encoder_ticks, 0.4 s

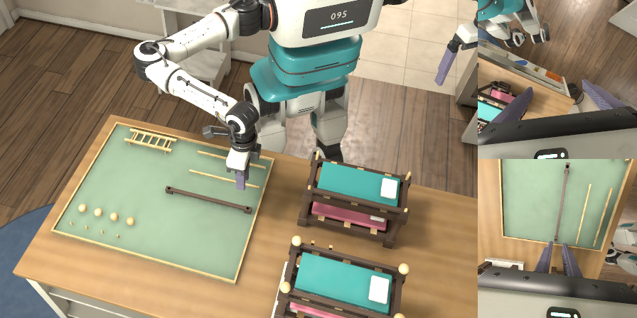R joints 93 72 -93 109 91 -89 -20, 418 -368 160, 0 1 -100, -83 56 0, 24. L joints -22 132 38 111 129 -84 41, 380 280 333, 0 0 -100, 0 100 0, 128. Torso joints 371. Base. Camera 1118 -606 1235, -57 19 -80, 31 95 0
3110,2870,987,3283,3084,1033,1825,24,1802,3545,2479,3316,3515,1088,2514,128,371,0,0,2048

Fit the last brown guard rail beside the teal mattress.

3025,3007,951,3302,3024,1134,1718,24,1803,3545,2479,3316,3514,1088,2514,128,371,0,0,2048
